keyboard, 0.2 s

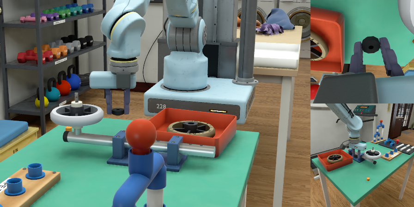R -71 332 1173, 0 100 1, -100 0 -4, 28. Camera 1198, 0 26 97, 100 -1 0

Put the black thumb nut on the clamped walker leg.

> a12 r31 s7 q22 x28
